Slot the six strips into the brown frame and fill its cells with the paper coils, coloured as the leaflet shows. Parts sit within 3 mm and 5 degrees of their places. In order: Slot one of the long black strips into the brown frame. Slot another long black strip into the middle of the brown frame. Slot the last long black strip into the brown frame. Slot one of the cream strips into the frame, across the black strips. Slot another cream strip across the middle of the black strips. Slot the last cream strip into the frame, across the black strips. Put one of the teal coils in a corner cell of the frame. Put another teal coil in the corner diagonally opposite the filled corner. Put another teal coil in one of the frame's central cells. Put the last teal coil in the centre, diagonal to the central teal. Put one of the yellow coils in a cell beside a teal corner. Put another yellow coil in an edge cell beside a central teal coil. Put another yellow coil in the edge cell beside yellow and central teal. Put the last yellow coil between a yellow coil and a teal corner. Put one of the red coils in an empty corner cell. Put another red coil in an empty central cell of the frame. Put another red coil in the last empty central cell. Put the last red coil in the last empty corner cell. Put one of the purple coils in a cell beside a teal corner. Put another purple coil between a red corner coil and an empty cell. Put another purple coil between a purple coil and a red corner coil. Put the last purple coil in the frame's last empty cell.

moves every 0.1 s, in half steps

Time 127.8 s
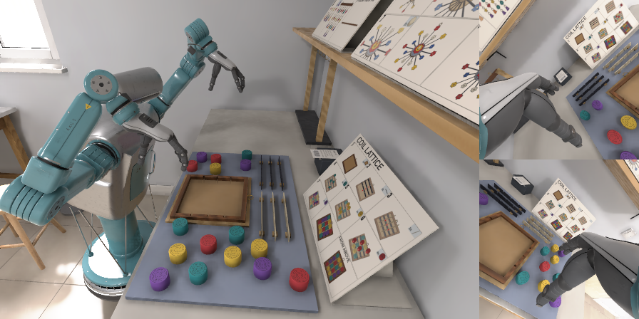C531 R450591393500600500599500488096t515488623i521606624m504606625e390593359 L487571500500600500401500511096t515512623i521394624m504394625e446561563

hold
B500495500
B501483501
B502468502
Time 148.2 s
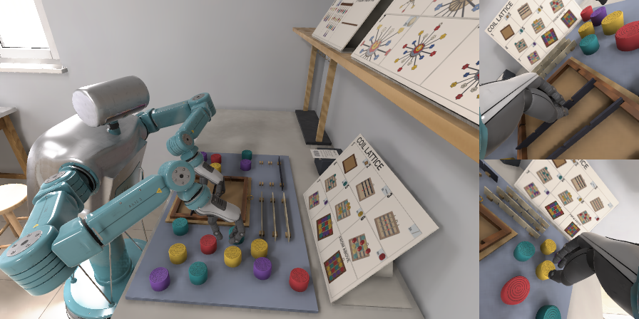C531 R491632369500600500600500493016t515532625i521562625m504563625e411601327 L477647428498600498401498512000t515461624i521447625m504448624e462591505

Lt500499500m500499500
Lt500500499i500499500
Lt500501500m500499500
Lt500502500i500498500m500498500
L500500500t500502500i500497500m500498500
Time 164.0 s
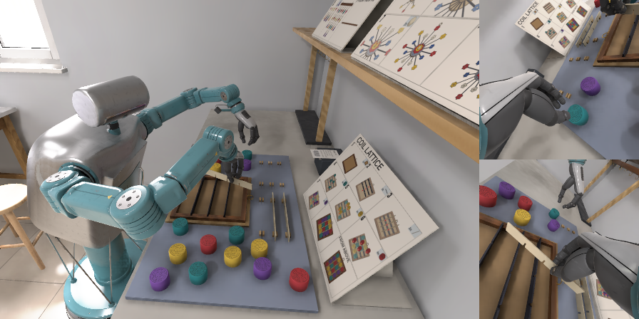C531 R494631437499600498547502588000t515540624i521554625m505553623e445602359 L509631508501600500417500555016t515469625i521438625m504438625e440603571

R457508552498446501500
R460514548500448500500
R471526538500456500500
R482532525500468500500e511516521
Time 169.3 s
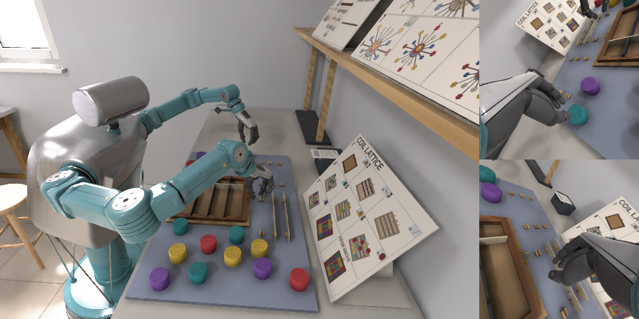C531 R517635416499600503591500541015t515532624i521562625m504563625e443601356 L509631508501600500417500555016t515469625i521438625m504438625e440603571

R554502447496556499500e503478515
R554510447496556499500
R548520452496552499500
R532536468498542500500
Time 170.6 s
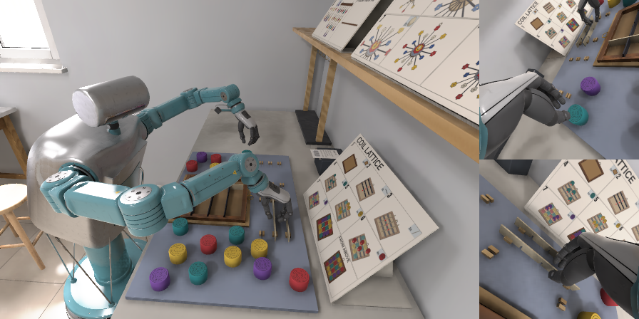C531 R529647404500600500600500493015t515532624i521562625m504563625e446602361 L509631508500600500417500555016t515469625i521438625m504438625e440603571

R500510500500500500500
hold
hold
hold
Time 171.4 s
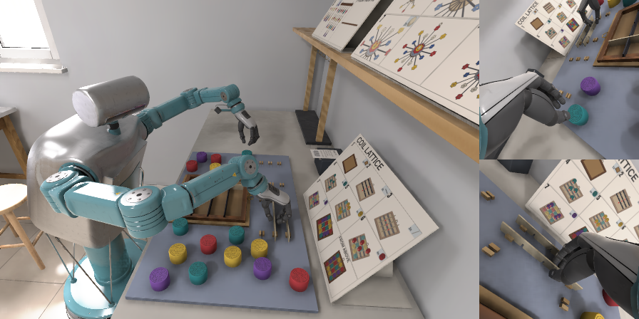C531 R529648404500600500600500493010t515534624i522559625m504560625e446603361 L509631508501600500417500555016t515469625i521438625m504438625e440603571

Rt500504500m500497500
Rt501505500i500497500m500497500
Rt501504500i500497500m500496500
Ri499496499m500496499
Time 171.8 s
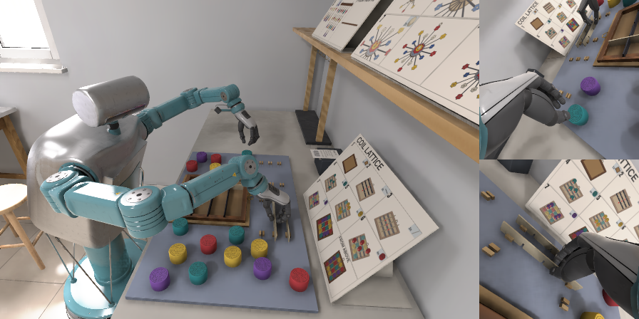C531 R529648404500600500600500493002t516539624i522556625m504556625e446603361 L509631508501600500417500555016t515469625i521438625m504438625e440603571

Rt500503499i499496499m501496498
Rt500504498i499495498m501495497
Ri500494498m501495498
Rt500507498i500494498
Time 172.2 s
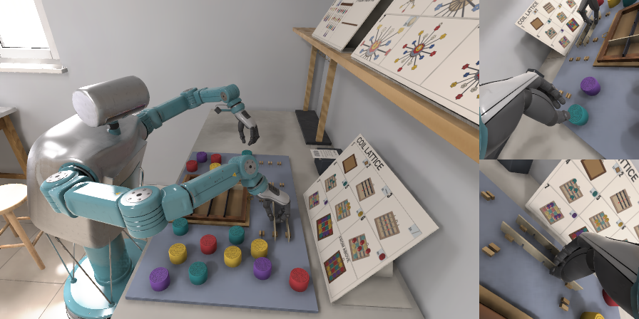C531 R529648404500600500600500493000t516538624i521553624m505553624e446603361 L509631508501600500417500555016t515469625i521438625m504438625e440603571

R500498500t500508498i500494498
R500482500i500495498m500496498
R498462501500498500500t499509497i500496498
R490440506500486500500e491470496
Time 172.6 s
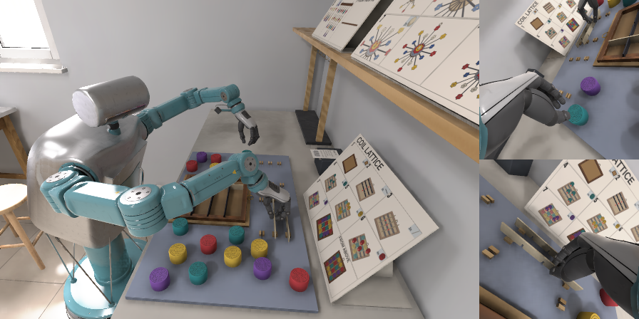C531 R529644405500600500600500493000t515538625i522552624m505552624e446602361 L509631508500600500417500555016t515469625i521438625m504438625e440603571

R478430513500472500500
R466440521502460500500
R454462528504450501500
R449482533504444501500
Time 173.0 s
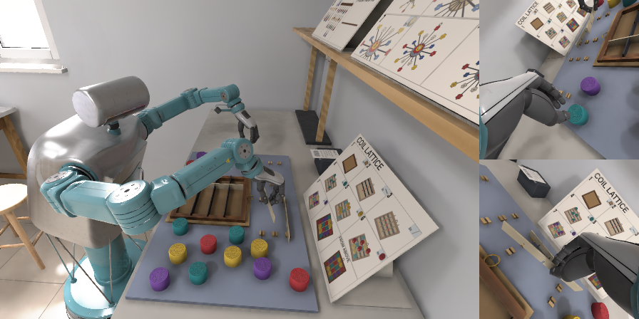C531 R522632409500600501598500520000t515539624i522553624m505553624e443598357 L509631508501600500417500555016t515469625i521438625m504438625e440603571

R446494537504444501500
R444498536502444500500e489510479
R444502536501444502500
R444500538503444503500
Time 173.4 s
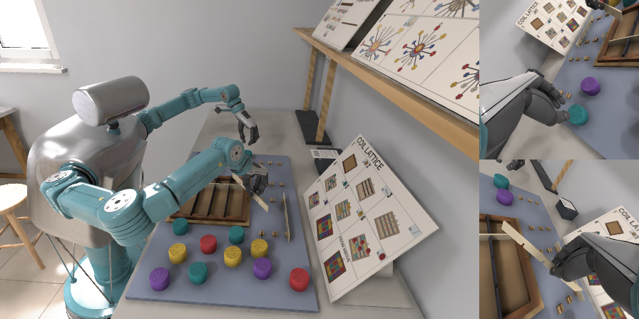C531 R510631417499600502581499558000t515539624i522553624m505553624e441600353 L509631508501600500417500555016t515469625i521438625m504438625e439603571

R444504536503444505500
R444502536503444503500
R444500538501444502500
R446500539501444504500
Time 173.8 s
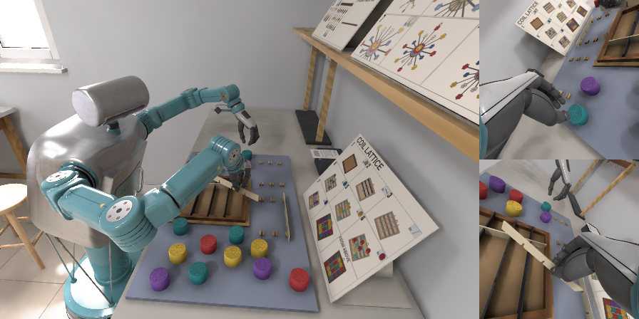C531 R498631424497600503551499586000t515539624i522553624m505553624e441604352 L509631508500600500417500555016t515469625i521438625m504438625e440603571

R446504537501444504500e512508517
R446508537501444504500
R449516535501446504500
R461528528501454504500
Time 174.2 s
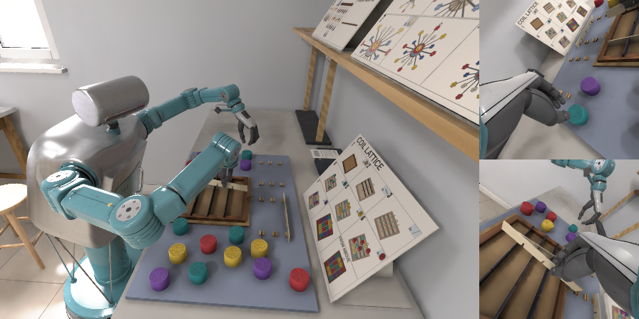C531 R487633432493600502513499599000t515539624i522553624m505553624e445607357 L509631508501600500417500555016t515469625i521438625m504438625e440603571

R476534517500466502500
R488524507500482502500
hold
hold
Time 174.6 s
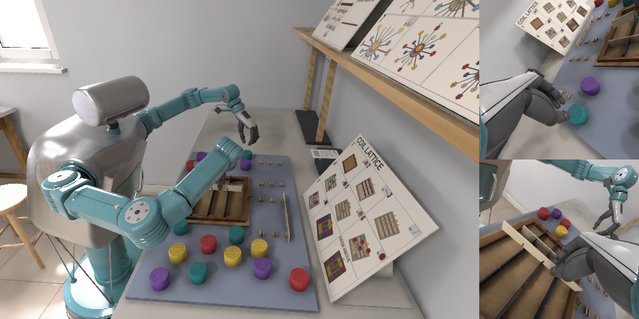C531 R483638434491600500497499600000t515539624i522553624m505553624e446610359 L509631508501600500417500555016t515469625i521438625m504438625e440603571

R500500500500500500500
hold
R500502502497504495500
R501504502496508491500
R501506502494510488500
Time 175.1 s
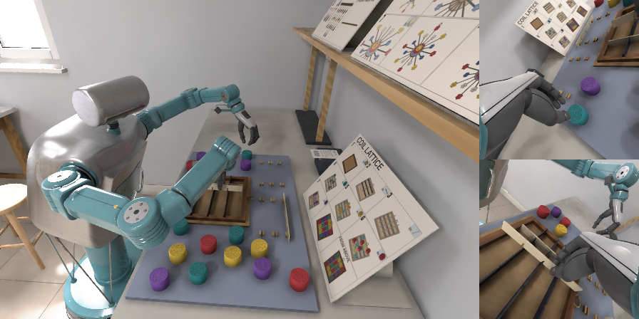C531 R483638435495600499500501600000t515539624i522553624m505553624e446610359 L509631508501600500417500555016t515469625i521438625m504438625e440603571

R500508502494510490500
R500508502496506493500
R500508500
R500506500500500500500
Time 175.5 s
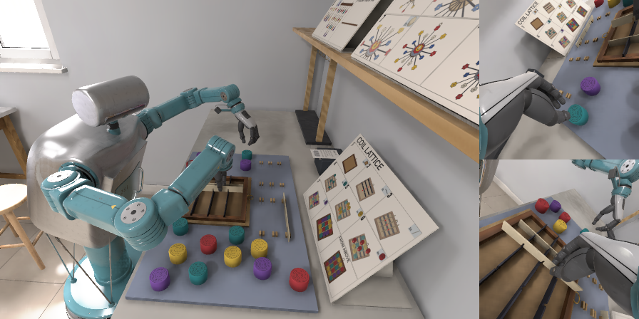C531 R484640435500600496504504600000t515539624i522553624m505553624e445609357 L509631508501600500417500555016t515469625i521438625m504438625e440603571

hold
hold
hold
R498496500
R498494500
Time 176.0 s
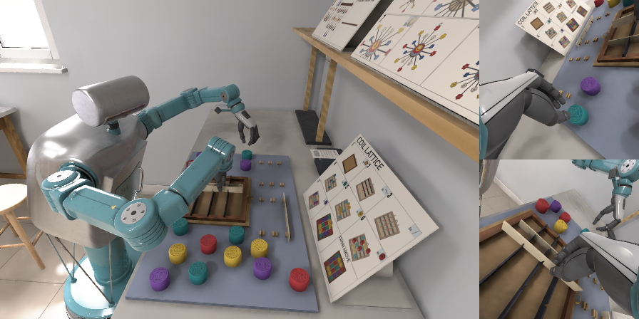C531 R483640435500600496504504600000t515539624i522553624m505553624e445610357 L509631508500600500417500555016t515469625i521438625m504438625e440603571

hold
R500502500
R500504500
hold
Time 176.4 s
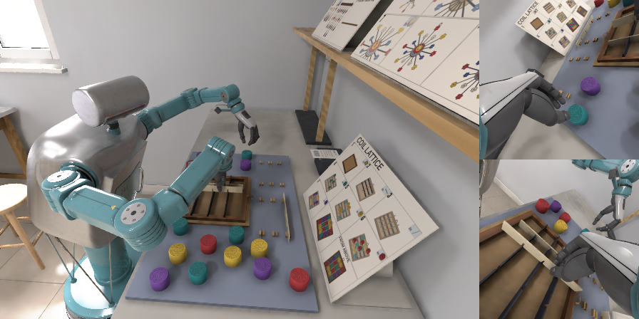C531 R483640435500600496504504600000t515539624i522553624m505553624e445610357 L509631508501600500417500555016t515469625i521438625m504438625e440603571

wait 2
R500502498500500502500
R502504499
R502512500
R500518500e497502495
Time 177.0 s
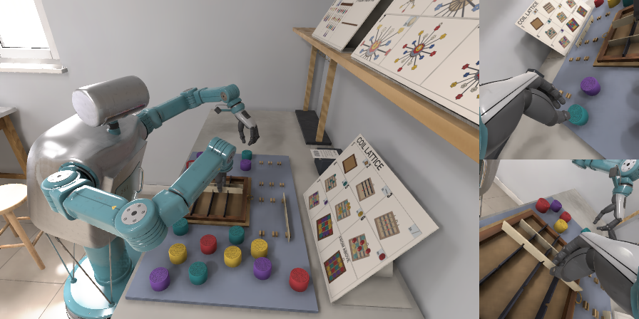C531 R484641435499600496504504600000t515539624i522553624m505553624e445610357 L509631508501600500417500555016t515469625i521438625m504438625e440603571

R500520500
R500520500
R500522500
R500520500
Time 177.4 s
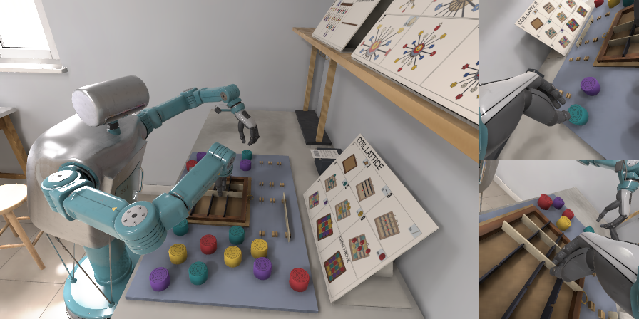C531 R484646435499600496504504600000t515539624i522553624m505553624e445612357 L509631508500600500417500555016t515469625i521438625m504438625e440603571

R500512500
hold
hold
Lt500501500i500497501
Lt500510502i500487503m500507494
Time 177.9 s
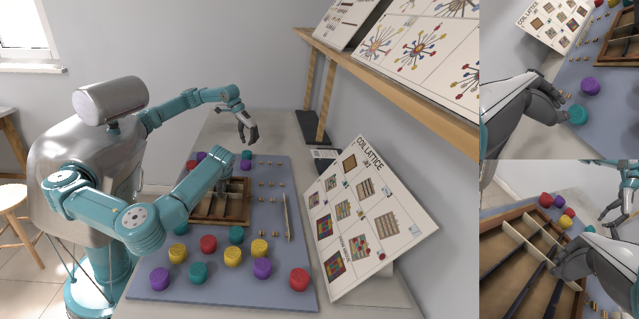C531 R483647435499600496504504600000t515539624i522553624m505552624e445612356 L509631508501600500417500555017t515469625i521437625m504438625e440603571

Lt500525502i498472503m501518476
Lt500536499i495465498m502519459
Lt500532496i495472495m502509460
Lm501500477
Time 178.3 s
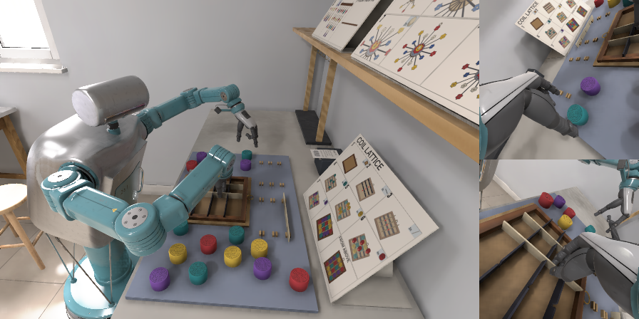C531 R483647435499600496504504600000t515539624i522553624m505552624e445612356 L509631508501600500417500555059t515504625i517401626m506458584e440603571

Lm500499491
Lm500500497
Lm500500498
hold
Rt499502500i499499500m499500500 L500506500t501491502i500510502
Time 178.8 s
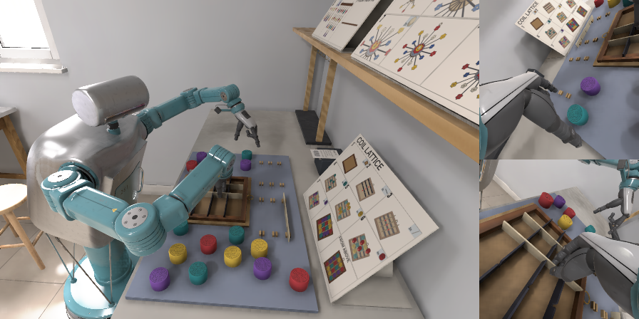C531 R483647435499600496504504600000t515539624i522553624m505552624e445612356 L509631508501600500417500555071t515512623i515395624m506457574e440603571

Rt500501500i500499500m500499500 L500522500t501486501i500516500
Rt500499500i500501500m500501500 L500534500500500502500t500485499i499516496
Ri500501500m501501500 L500536498t500489495i500512489
Rt500498500i500502500m500502500 L499528498t500490488i500505492
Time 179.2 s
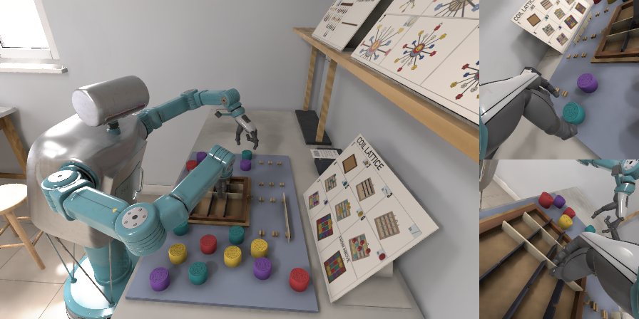C531 R484647435499600496504504600002t515537625i522554625m505554624e445612356 L509637508500600500417500555044t515495623i515415620m506457574e439605571

Rt500498500i500503500m500503500 L498514500t500491486i500503492
Rt500494499i500506500m500506500 L500506502t499497494i500503494
Rm500506501 Lt499499498i500502498
R500492500t500497500i500505501m500505501 L500504500t500496499i500504499m500500499
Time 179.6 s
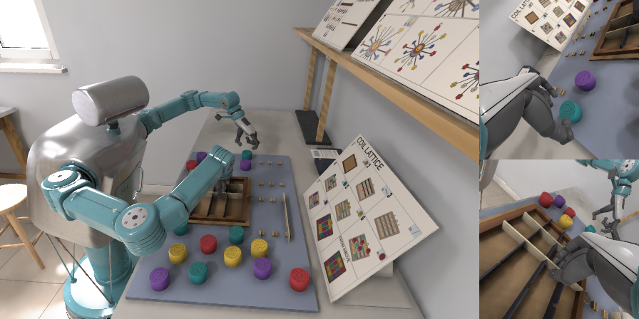C531 R484647435499600496504504600012t515533624i522559625m505559624e445612356 L509639508500600500417500555034t515488612i515420611m506457574e439606572

R500474500 L500506498t500499498i500501499m500500501
R507454496500508500500 L500506500t500500498i500500498m500500501
R524440485502526500500 L500508500
R543444475502542500500 L500508500
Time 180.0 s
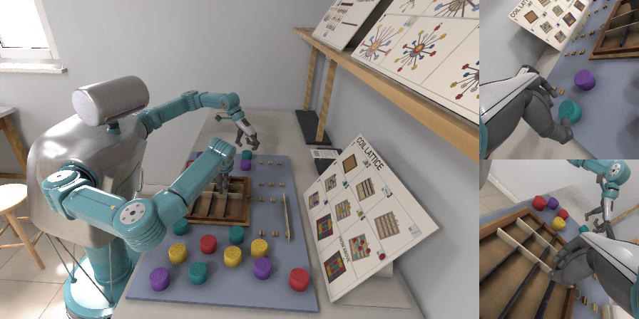C531 R486639433498600497512504599015t515532625i522562626m505562625e444608356 L509641508500600500417500555032t515486610i515421610m506457575e439606572

R562468465502554499500m499501500e492472490 L500510500
R574490458500558498500e490478489 L500512500e500498502
R578498455500560498500e495486495 L500514500
R578500457500560498500e496486499 L500510500
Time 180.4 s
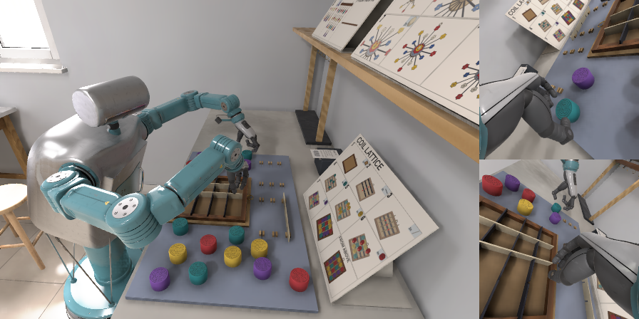C531 R500634425498600498551503586016t515532625i522562626m504563625e443604355 L509643508500600500417500555033t515486609i515420610m506457575e439606572

R578502457500558498500 L500508500
R578500457500558498500
R578500457500560498500
R578502457500560498500
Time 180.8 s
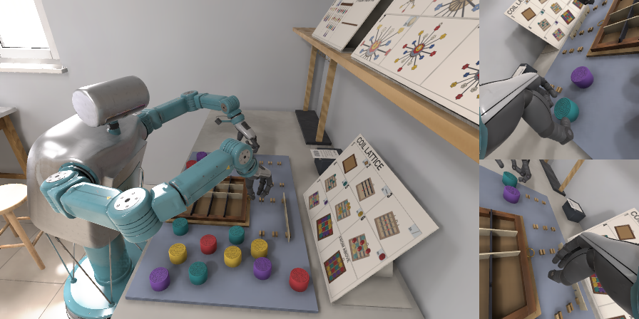C531 R517635416497600500582502557016t515532625i522562626m504563625e444601357 L509644508500600500417500555033t515486609i515420610m506457575e439607572

R578502457501560496500
R577504459499560496500e517484541
R575510460499558498500
R565522466499554498500
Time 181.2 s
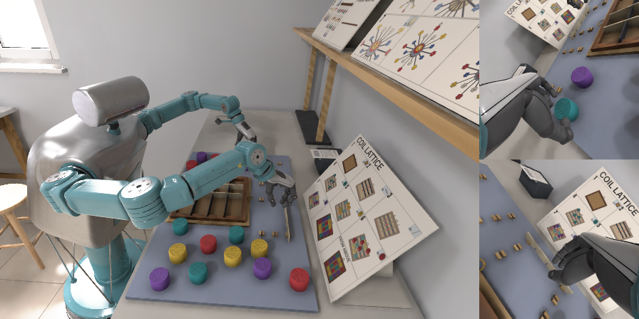C531 R533635407499600501599501517016t515532625i522562626m504563625e448599366 L509644508500600500417500555033t515486609i515420610m506457575e439607572

R542540477499544498500
R521542490499530498500
R507528497
hold
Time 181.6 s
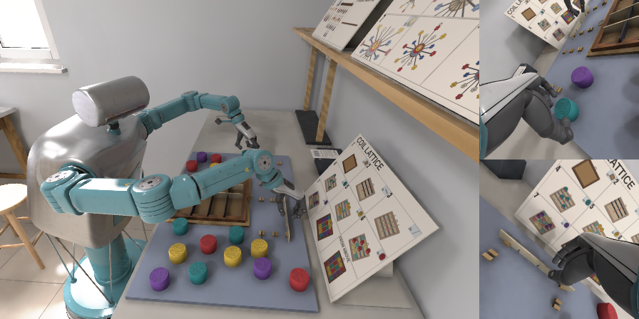C531 R539642404500600501600500494016t515532625i522562626m504563625e450602371 L509644508500600500417500555033t515486609i515420610m506457575e439607572

hold
hold
R500514500498502500500
R499526498
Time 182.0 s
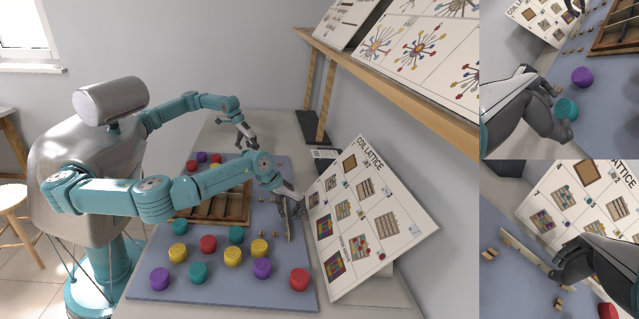C531 R539644404500600500600500493016t515532625i522562626m504563625e450602371 L509644508500600500417500555033t515486609i515420610m506457575e439607572

R498528500
R500522500
R500512500
hold
